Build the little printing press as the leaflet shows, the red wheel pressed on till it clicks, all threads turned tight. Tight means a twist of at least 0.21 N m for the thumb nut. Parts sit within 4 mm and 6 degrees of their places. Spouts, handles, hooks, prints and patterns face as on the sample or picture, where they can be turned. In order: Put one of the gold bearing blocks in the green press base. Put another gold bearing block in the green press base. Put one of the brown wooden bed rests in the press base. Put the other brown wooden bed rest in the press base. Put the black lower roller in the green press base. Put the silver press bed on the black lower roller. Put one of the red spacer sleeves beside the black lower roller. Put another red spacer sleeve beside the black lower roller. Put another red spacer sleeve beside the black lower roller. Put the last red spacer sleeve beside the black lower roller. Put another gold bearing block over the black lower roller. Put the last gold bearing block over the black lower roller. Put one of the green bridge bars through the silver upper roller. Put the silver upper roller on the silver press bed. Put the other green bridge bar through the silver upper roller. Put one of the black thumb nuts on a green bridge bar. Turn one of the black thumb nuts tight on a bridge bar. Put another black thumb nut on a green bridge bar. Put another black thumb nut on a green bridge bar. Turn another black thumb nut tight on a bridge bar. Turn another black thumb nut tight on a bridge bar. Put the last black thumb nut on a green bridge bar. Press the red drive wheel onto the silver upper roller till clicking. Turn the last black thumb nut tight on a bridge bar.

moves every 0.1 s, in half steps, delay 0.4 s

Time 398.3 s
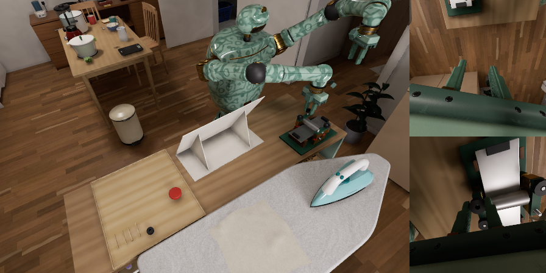C546 R624695475500600501549501413026e552633471 L670642498500600500481500598042e663608567

R498504500
R500508500
R500508502
R500508502
R498506500
hold
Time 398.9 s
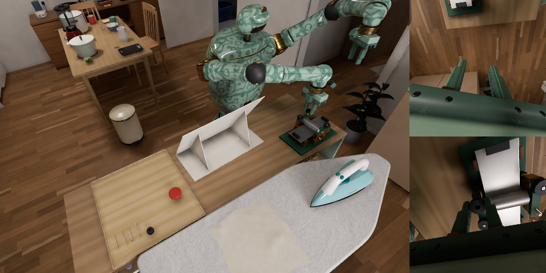C546 R624695475500600501549501413026e552633471 L670642498500600500481500598042e663608567

R498500500
hold
hold
R498500500500512500500
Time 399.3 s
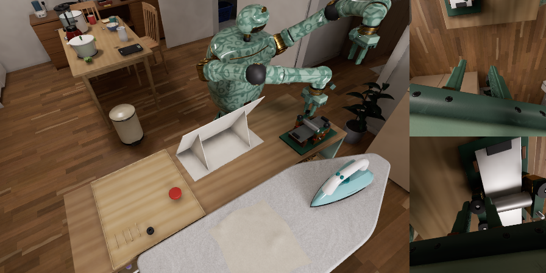C546 R624697475500600501549501413025e552634470 L670642498500600500481500598042e663608567

R498500500500528500500
R498500500500560500500
R498500500500590500500
R498500500500604500500
R498500500500606500500
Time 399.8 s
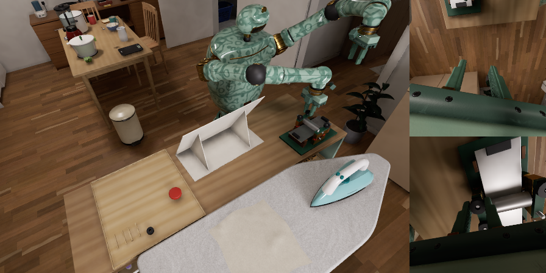C546 R624697475500600501546501411025e552634470 L670642498500600500481500598042e663608567

R498500500498604500500
R498500500498606502500
R498500500500608502500
R498500500500606502500
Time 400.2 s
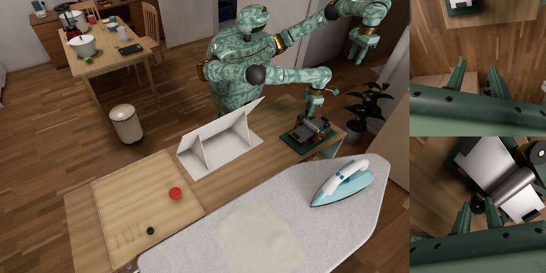C546 R624697475500600501489501401025e552634470 L670642498500600500481500598042e663608567

R498500500500606502500
R498500500500606502500
R498500500500606502500
R498500500500606502500
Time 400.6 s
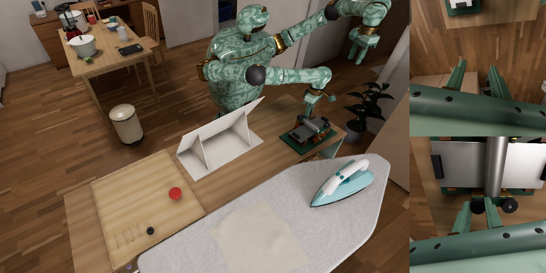C546 R624697475500600501423501436025e552635470 L670642498500600500481500598042e663608567

R498500500500606502500
R498500500500606502500
R498500500500606502500
R498498500500606502500
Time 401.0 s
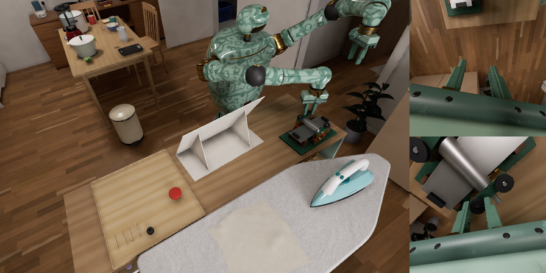C546 R624697475500600501400500509025e551635469 L670642498500600500481500598042e663608567

R498498500500606502500
R500498500500602502500
R500498502500578502500
R500498500500552500500
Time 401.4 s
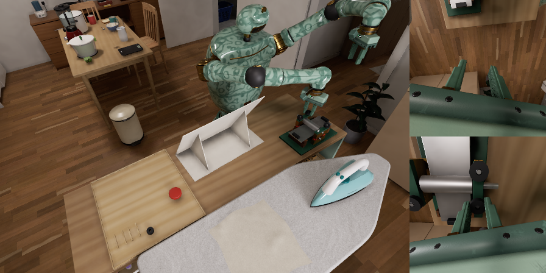C546 R624697475501600501435499576025e551636469 L670642498500600500481500598042e663608567

R500498500500526500500
hold
hold
R500498500500488500512
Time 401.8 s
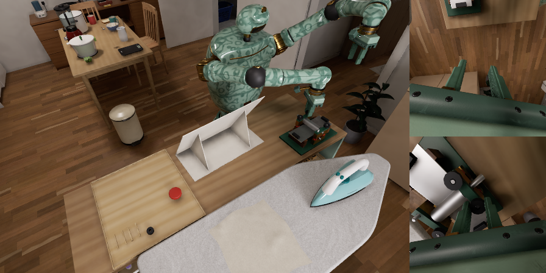C546 R624697475500600501500499600025e552637469 L670642498500600500481500598042e663608567

R500498500500472500500
R498500502502438500500
R498500502502408500500
R498498502500394500500
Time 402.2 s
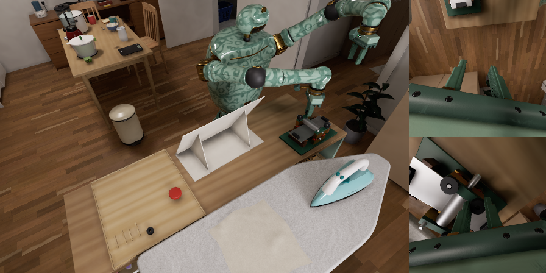C546 R624697475500600501511499599025e551637469 L670642498500600500481500598042e663608567

R500498502500394500500
R500498500500392500500
R500498500500394500500
R498498500500394498500
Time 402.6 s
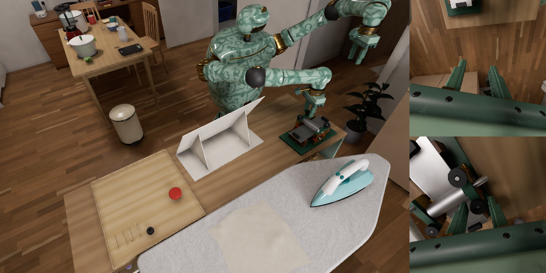C546 R624697475500600502470498595037e551637469 L670642498500600500481500598042e663608567

R498500502500392498500
R498500500500392500500
R500498502500394500500
R500498502500394500500
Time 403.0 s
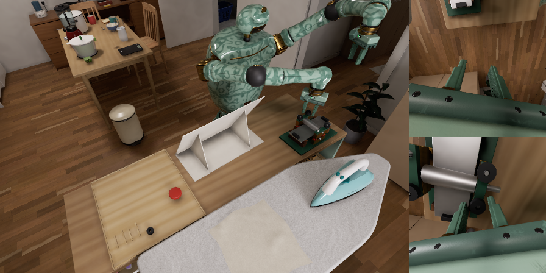C546 R624697475499600501412499547037e552635470 L670642498500600500481500598042e663608567

R500498500500392500500
R500498500500392498500
R500498500500392498500
R498500500500392500500
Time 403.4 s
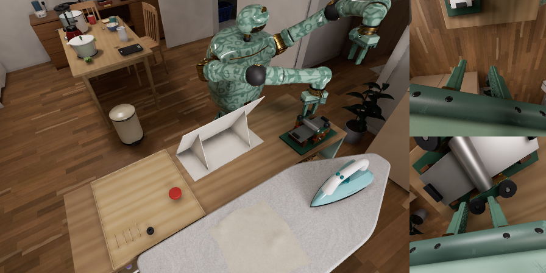C546 R624697475500600501404500471037e552635470 L670642498500600500481500598042e663608567

R498500500500394500500
R500498502500394500500
R500498502500392500500
R500498502500394500500
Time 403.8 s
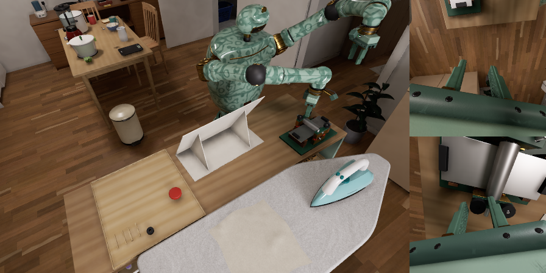C546 R624697475500600501454501411037e552634470 L670642498500600500481500598042e663608567

R498500500500392500500
R498500500500392500500
R498500500502392500500
R500498502502392500500
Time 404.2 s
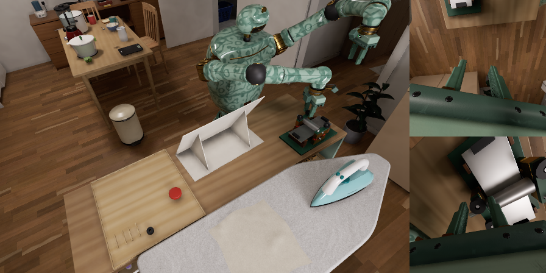C546 R624697475500600501539500408037e552634471 L670642498500600500481500598042e663608567

R500498502500392500500
R500498500500394498500
R498500500500392498500
R498500500500394500500
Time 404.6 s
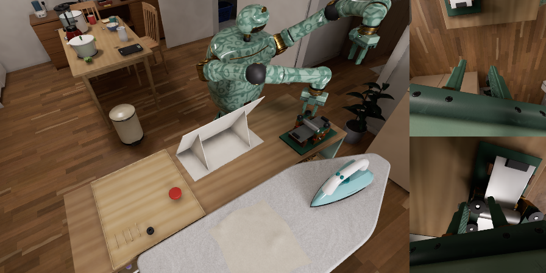C546 R624697475500600501593500463037e552633470 L670642498500600500481500598042e663608567

R500498502500398500500
R500498504500420500500
R500498504500452500463
R498498502500486500500
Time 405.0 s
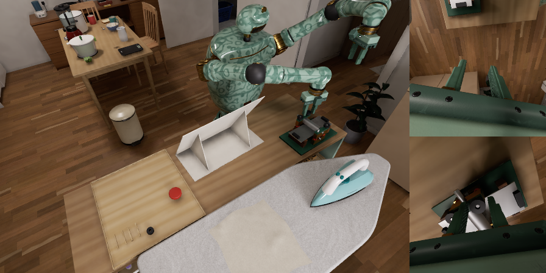C546 R624697475501600501592499540037e551633470 L670642498500600500481500598042e663608567

R500498500500520500500
R500498502500560500500
R500498502500590500500
R500498502500604500500
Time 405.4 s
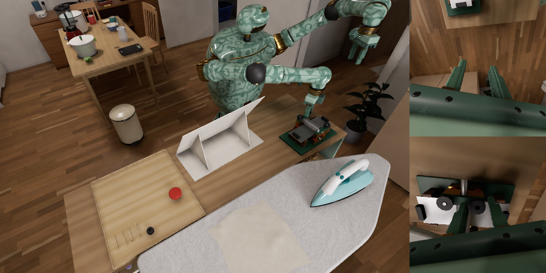C546 R624697475500600501562499578032e552633471 L670642498500600500481500598042e663608567

R500498502500606500500
R500498502500608500500
R500498502500608500500
R500498502500608500500
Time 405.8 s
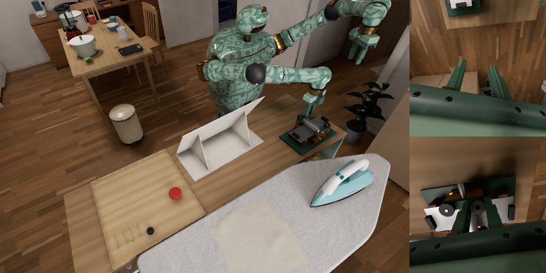C546 R624697475500600501591499542026e552633470 L670642498500600500481500598042e663608567

R500498502500608500500
R498498502500608500500
R498498502500606502500
R498498502500606502500
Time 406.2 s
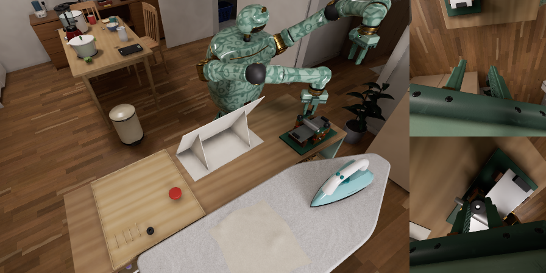C546 R624697475501600501597500474026e552633470 L670642498500600500481500598042e663608567

R498498502500608500500
R498498502500608500500
R498498502500606500500
R498498502500606500500e498508496
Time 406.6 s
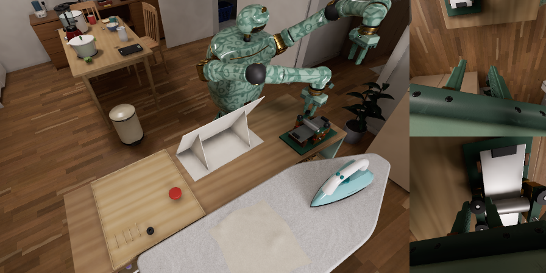C546 R624697475501600501550500413026e552633470 L670642498500600500481500598042e663608567

R498498502500608500500
R498498502500608500500
R498498502500606500500
R500498502500608500500
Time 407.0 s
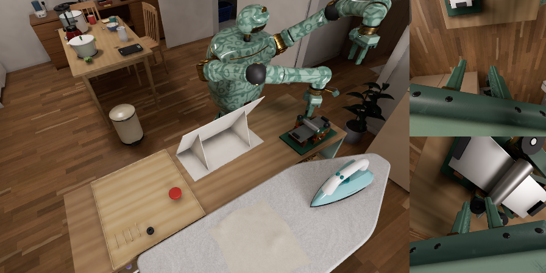C546 R624697475500600500474500404026e552634470 L670642498500600500481500598042e663608567

R500498502500608500500
R500498502500608500500
R500498502500606500500
R500498502500608500500
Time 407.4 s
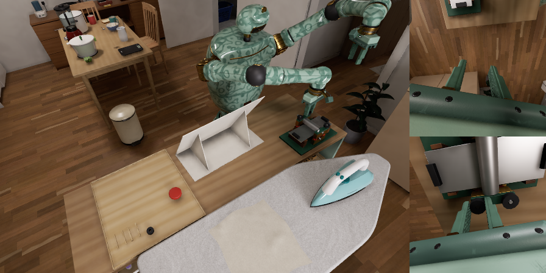C546 R624697475500600501409500459026e552635470 L670642498500600500481500598042e663608567

R500498502500608500500
R500498502500608500500
R500498502500608500500
R500498502500608500500
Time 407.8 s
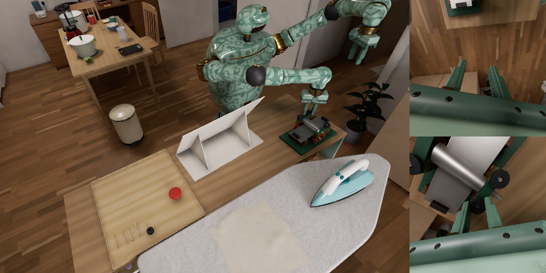C546 R624697475500600501404500527026e552636470 L670642498500600500481500598042e663608567

R500498502500602500500
R500498502500578500500
R500498502500550500500
R500496502500526500500
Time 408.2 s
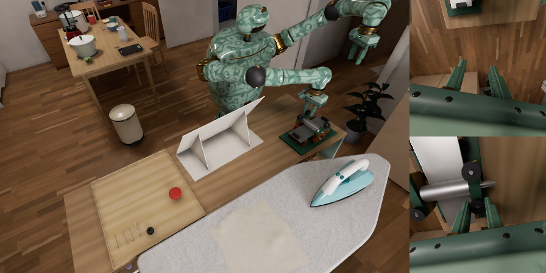C546 R624697475500600501452499588026e552636469 L670642498500600500481500598042e663608567

hold
hold
R500496502498488500511
R500496502498470500500
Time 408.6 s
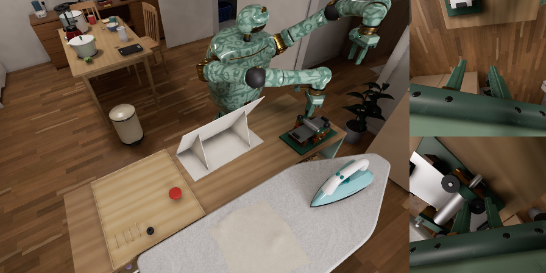C546 R624697475500600502507498600026e551637469 L670642498500600500481500598042e663608567

R500498502500438500500
R498500500500410500500
R498500500500396500500
R500498502500392500500
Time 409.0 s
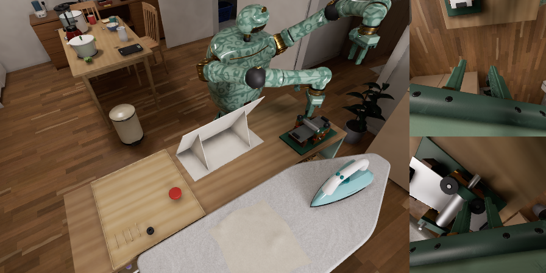C546 R624697475500600502509498600031e551637469 L670642498500600500481500598042e663608567

R500498502500392498500
R500498500500394498500
R498498498500394500500
R498500500500392500500
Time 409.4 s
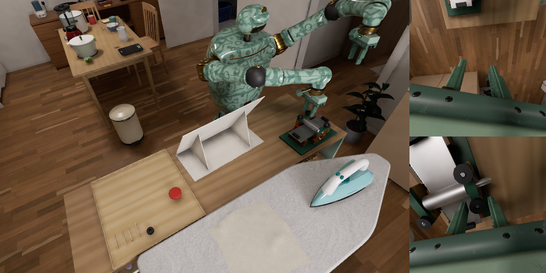C546 R624697475500600501452499588037e552636469 L670642498500600500481500598042e663608567

R500500502500392500500
R500498502500392500500
R498498500500392498500
R498498500500394498500
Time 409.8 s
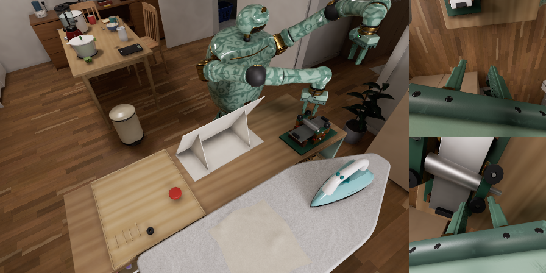C546 R624697475500600501404500528037e552635470 L670642498500600500481500598042e663608567

R498498500500394500500
R500498502500392500500
R500500502500392500500
R500500500500392498500
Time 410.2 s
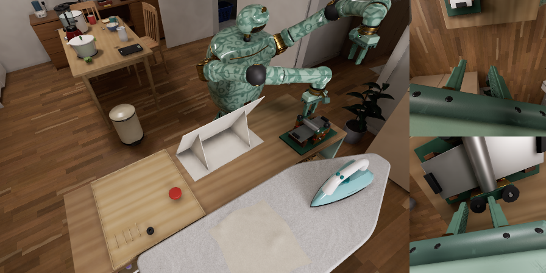C546 R624697475500600501412501452037e552635470 L670642498500600500481500598042e663608567

R500498500500394498500
R498498500500394500500
R498498502500394500500
R500498502500394500500
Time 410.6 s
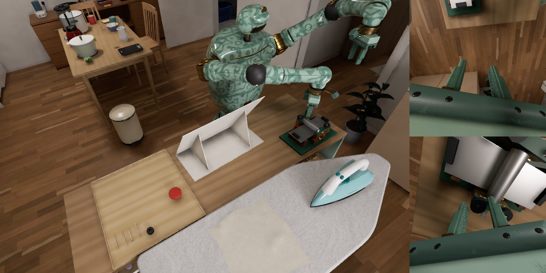C546 R624697475500600501473501404037e552634470 L670642498500600500481500598042e663608567

R500500500500392500500
R500500500500392500500
R498500502500394500500
R498498502500394500500
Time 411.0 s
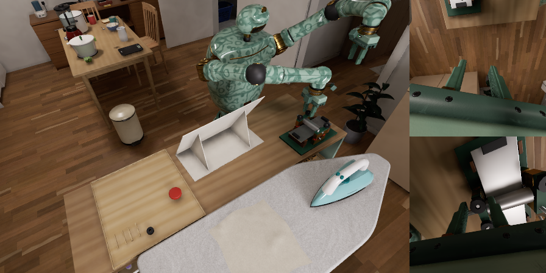C546 R624697475500600501549501413037e552634470 L670642498500600500481500598042e663608567

R498498500500392500500
R500498500502394500500
R500500500502394500500
R500500502500398500500
